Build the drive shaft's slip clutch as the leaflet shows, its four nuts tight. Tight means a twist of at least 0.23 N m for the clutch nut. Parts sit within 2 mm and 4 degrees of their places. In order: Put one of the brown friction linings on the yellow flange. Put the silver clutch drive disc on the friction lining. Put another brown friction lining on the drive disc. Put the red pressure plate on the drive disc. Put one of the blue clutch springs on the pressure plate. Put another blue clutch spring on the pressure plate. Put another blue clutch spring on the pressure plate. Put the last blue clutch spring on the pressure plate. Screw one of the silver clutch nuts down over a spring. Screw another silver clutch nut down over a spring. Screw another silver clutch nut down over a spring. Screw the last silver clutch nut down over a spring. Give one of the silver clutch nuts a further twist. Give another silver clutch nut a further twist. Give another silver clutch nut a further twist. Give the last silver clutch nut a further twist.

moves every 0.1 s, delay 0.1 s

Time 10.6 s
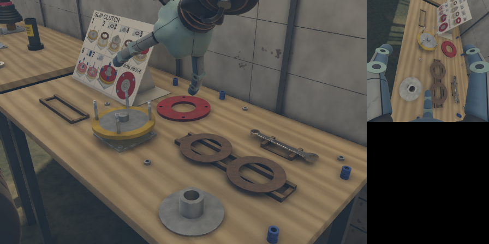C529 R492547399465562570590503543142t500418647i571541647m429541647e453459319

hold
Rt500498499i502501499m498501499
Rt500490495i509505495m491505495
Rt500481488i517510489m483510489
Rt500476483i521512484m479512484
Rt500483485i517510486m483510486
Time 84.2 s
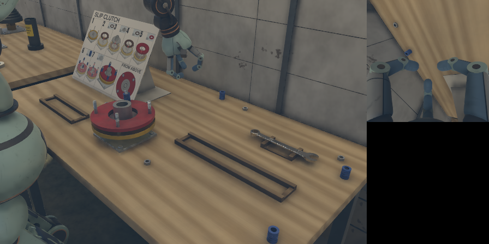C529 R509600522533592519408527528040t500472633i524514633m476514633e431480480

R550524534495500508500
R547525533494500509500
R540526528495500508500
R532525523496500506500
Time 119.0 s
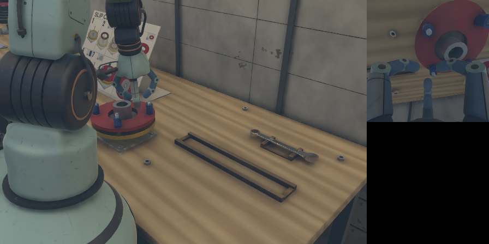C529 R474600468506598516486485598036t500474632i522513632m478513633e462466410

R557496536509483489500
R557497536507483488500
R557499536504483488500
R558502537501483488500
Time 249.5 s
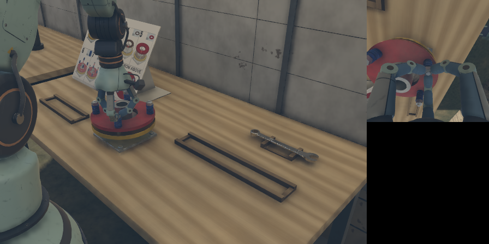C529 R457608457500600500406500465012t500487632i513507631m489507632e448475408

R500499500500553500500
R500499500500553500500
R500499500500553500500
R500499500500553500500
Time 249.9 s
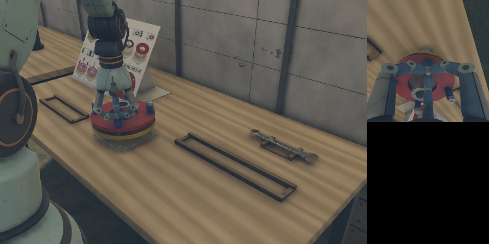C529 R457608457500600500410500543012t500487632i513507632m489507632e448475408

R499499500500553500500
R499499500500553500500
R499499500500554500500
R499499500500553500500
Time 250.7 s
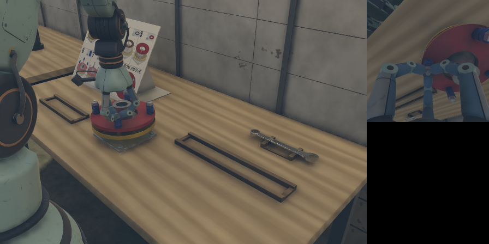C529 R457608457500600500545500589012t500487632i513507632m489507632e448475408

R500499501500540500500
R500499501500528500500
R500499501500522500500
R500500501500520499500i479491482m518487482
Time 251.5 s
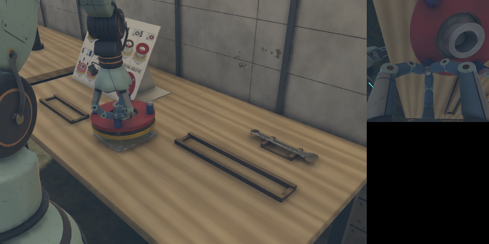C529 R457608457500600500596500527013t500486632i515505632m490509632e448475407

R500500502500507500500
R500500502500507500500
R500500502500507500500m517483481
R500500501500508500500
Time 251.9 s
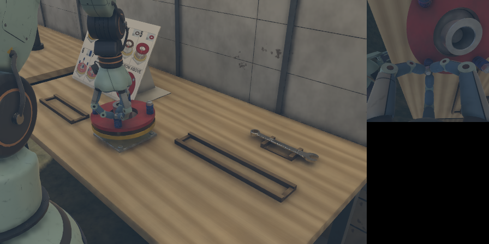C529 R457608457500600500599500516014t500486633i515505632m490510632e448475407

R500500501500508500500i476495481m516482481
R500500502500507500500
R500500502500507500500
R501500501500508500500i475496481m516480481
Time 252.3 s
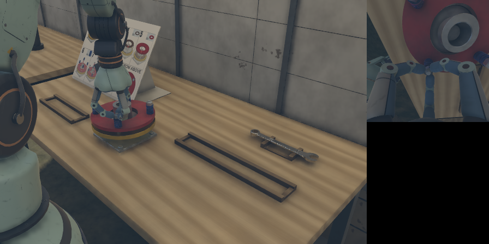C529 R457608457500600499600500506014t500486633i515504632m490511633e448475407

R501500501500508500500
R501500501500507500500i474498481m515479480
R501500501500507500500
R500500501500508500500i474499481m515477480
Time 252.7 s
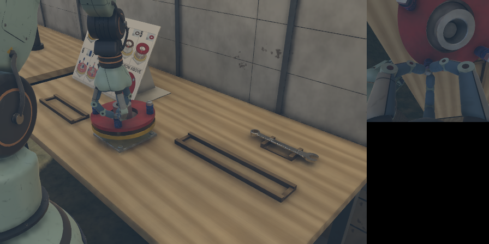C529 R457608457500600499600500496014t500486633i515503632m490512633e448475407

R500500500500508500500
R501500500500508500500
R500501500500513500500i474501481m515475479
R500501499500519500500
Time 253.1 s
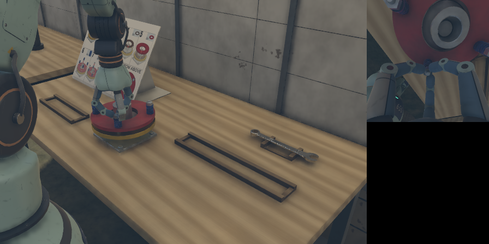C529 R457608457500600499599500485014t500486633i514502632m489512633e448475408

R500501499500521500500i475503483
R500501499500521500500m514473479
R499501498500522500500i476506483m513472478
R498501498500522500500t501515488i483497487
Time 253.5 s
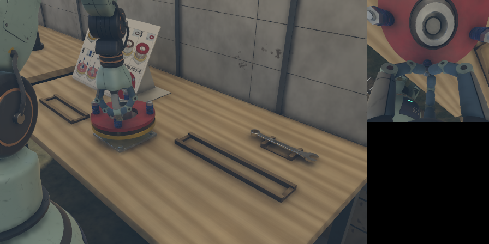C529 R458608458500600499590500457012t500485633i508508630m490513633e448475408

R498500499500522500500i486493489m511472478
R497500499500520500500i487493490
R497500499500515500500
R497500499500511500500
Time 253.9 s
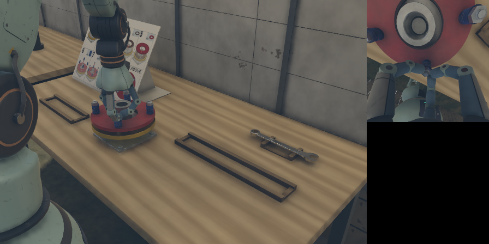C529 R458608457500600500573500432013t500484633i507511630m492513632e448475407

R497500499500509500500i487494491
R496500499499508500500
R496501499499507500500
R496501500500507500500t501518487m508472480
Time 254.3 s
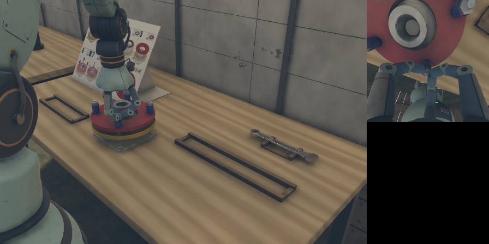C529 R458608457500600500563500423012t500484633i508509630m494513632e448475407

hold
Rt501518486i487494490
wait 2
R499500500i487493491m507472481
hold
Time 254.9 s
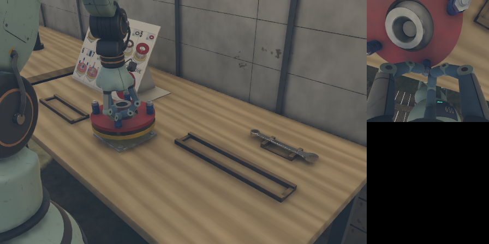C529 R458608457500600500558500419012t500484633i508509630m495513631e448475407

hold
Ri488493491m506473481
R500500500
hold
Rt501519485i489492492m505473483
hold
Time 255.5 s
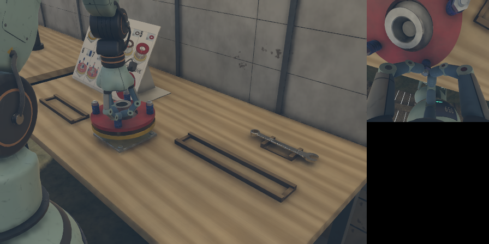C529 R458608457499600500558500419011t500483634i507508631m495512631e448475407

R500500500
hold
Rt501519484i491492492m505474484
Ri492492492
Rt500516488i493493494m507481487
Rt500507496i498498498m502492496
Rt500499500i501501500m498501500
Rt500497500i503502500m496502500
Rt500494500i505504500m494503500
Ri507503501m490502501
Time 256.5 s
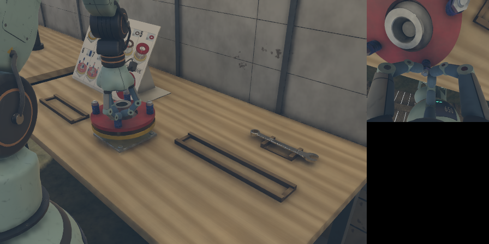C529 R458608457500600500558500419015t500481633i509508630m493513631e448475407

Rt500499500i506502502m490499502
Ri505500502m494497502
R500500500500498500500t500502499m497497501
R497501500500482500500
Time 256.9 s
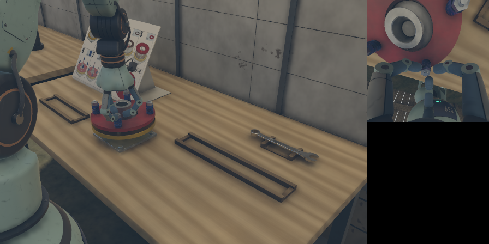C529 R458608457500600500559500419025t500478633i516510632m483512632e448475407

R495501500500464500500
R496501500500455500500i501500500
R499500500500452500500
R500500500500452500500
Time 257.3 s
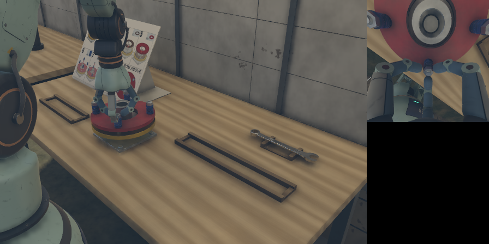C529 R457608457500600499592500460025t500479633i517510632m483511633e448475408

R500500500500452500500
R500500500500451500500
R500500500500455500500t500505500i496498500m504497500
R500500500500470500500
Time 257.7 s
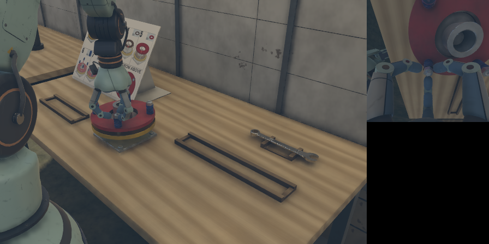C529 R457608457500600499595500531025t500480632i517510632m483510633e447475408

Rt500505500i496498500m504497500
Rt500504500i496497500m504497500
Rt500504500i496497500m500500499
Rt500499500i499500500m501499499
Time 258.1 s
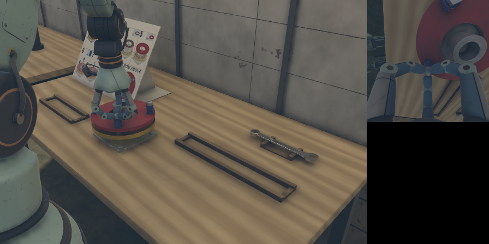C529 R457608457500600499588500548014t500486633i513508633m486508633e447475408

Rt500504496i492496494m509495494
Rt500509492i486492488m516491488
Rt500510493i485491488m516491488
Ri486492489
Rt500511493i484491487m517491487
Rt500512492i482490485m519489485
Rt500514490i481489482m520488482
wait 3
R499500500
hold
hold
R499500500500505500500
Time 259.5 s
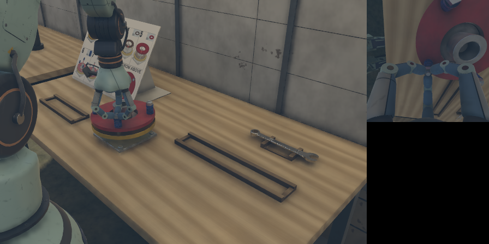C529 R457608457500600499588500547012t500487631i512507632m488507632e447475408

R499500500500512500500
R499500500500515500500
R499501500500515500500
R499501500500515500500
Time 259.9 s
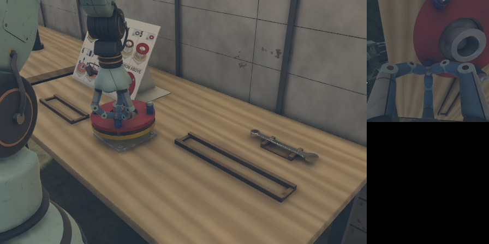C529 R457608457500600499594500535012t500487632i513507632m488508632e447475408

R499501500500514500500t500513490i478490481
R499501501500509500500
hold
R499501501500502500500i476491481m518484482
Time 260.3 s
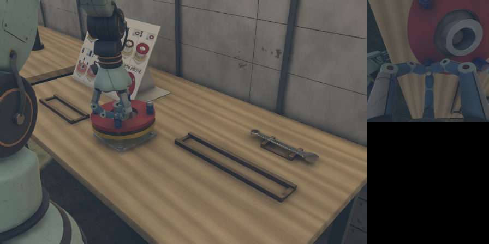C529 R457608457500600499598500518014t500487632i515506632m489510633e447475407

hold
hold
R500500500500500500500i476492481m518483481
hold
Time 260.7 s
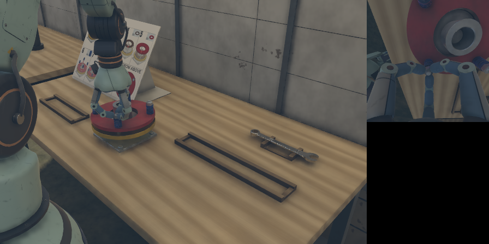C529 R457608457500600500598500518013t500486632i515506632m489510633e447475407

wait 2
Rt500512491i479493483m516485484
Rt500505496i490497494m507493494
Rt500499500i501500500m499500500
Rt500497500i502501500m498501500
Rt500495500i504503500m496503500
Rt500493501i505505500m493502500
Ri503504500m494501500
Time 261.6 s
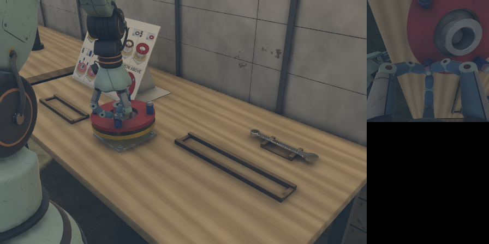C529 R457608457500600500598500518018t500483632i516506632m487511633e447475407

Rm496499500
Ri500501500m499499500
R499494501500501500500
R499485502t500499500i501501500m499500500
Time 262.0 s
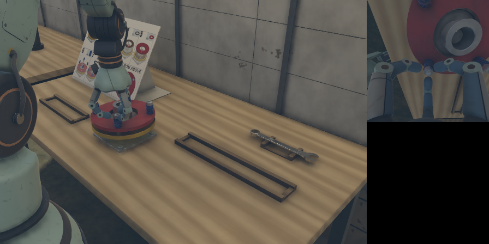C529 R457608457500600499598500518028t500478633i519510633m481511633e447475407

R499478511500497500500
R500475524500492500500
R501480539500487500500
R501488550500484500500
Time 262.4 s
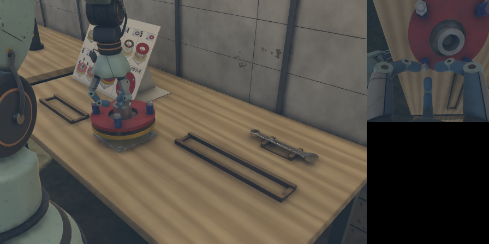C529 R457599462500600500597500522029t500477633i520511633m481511633e446473405

R500498557500482500500
R500507558500481500500
R500517548500484500500
R500524537501488500500
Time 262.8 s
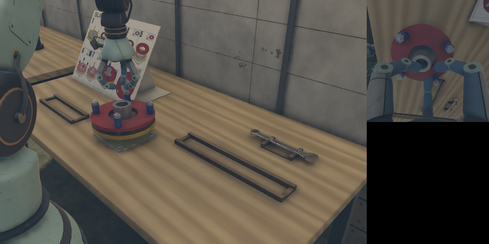C529 R458598486500600499588500547029t500477633i520511633m481511633e446483418

R500524523501493500500
R500520511501497500500
R500511503501499500500
R500504500
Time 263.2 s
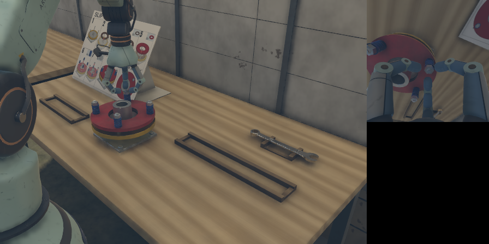C529 R458607497500600499582501557029t500477633i520511633m481511633e447494428

hold
hold
R502500500t500502500i497499500m502499500
R503500500t500503499i496498498m504498498
